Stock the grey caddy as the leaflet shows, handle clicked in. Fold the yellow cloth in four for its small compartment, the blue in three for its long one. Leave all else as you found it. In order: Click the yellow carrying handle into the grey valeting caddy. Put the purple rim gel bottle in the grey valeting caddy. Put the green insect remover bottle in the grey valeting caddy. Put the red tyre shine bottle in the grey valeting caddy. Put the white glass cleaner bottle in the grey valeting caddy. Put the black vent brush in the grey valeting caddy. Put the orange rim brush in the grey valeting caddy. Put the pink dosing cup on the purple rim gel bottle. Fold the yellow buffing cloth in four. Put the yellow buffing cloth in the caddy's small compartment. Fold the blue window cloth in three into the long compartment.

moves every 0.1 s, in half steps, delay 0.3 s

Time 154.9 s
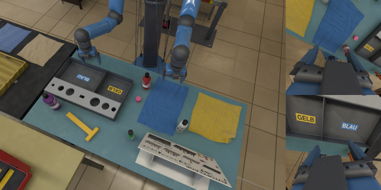C563 R423729426500600500400500504094e461694492 L546705377500600500400500503094e566671451

hold
R493496495501498502500 L510500506497500499500
R483492484502492504500 L523502513491498500500
R466486471506486506500 L542504523484494500500
R451480458508482511500 L559506534477492499500
R440474448509478513500 L572508541472492499500
R433472443512474514500 L581508545470490498500
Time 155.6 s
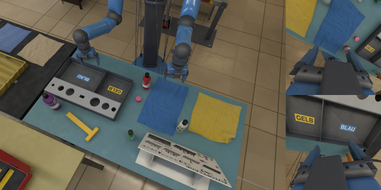C563 R420728423498600501400498499094e460693490 L549706379500600495400500502094e567674454

R430470442512474514500 L582506547470490498500
R432470441510474515500 L581506545470490498500
R440470451511472517500 L578506544470490498500
R451470463511472517500 L575506544470490498500
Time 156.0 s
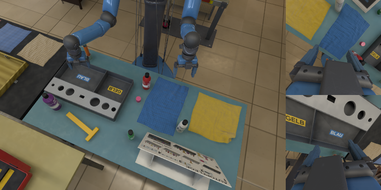C563 R407722411488599509402490481094e452685476 L566707389502596473400501495094e575687471

R468472479510474515500 L563504537476492497500
R486474494509476513500 L546502527483494498500
R497478504507480512500 L525502514490496498500
R505484509505486509500 L509502504
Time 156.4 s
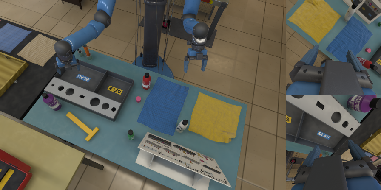C563 R394716401474596514410482460094e446675464 L583708398506588452401500488094e582696493

R504492507503492505500 L500500500
R502498504 L500500500500500500500
hold
L498500501
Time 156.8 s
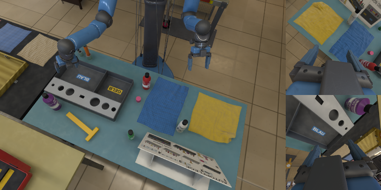C563 R394711402465593514418477447094e449676464 L588709401507584447401500485094e583698502

hold
B501500500
B505499500
B510499501
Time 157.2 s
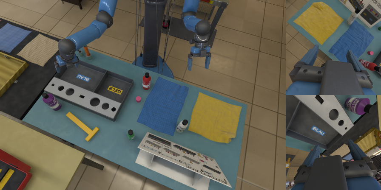C563 R394711402465592514419477447094e449676464 L588709401507584447401500486094e583698502

B514499502
B518498502
B523497502
B526497503
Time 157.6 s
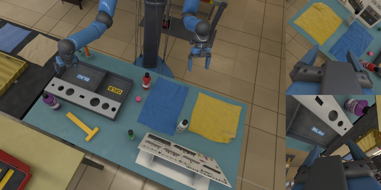C563 R394711400465593514419477447094e449676462 L587708399507584447401499485094e583698500

B528497503
B530497503
B532496503
B533496503
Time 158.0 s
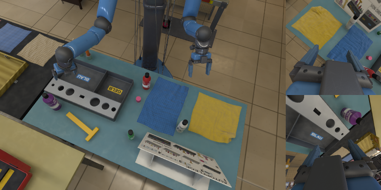C563 R393711386464592514419477446094e448676448 L587709387508584447401500484094e581698488

B534496503
B534497503
B532497504
B530497504
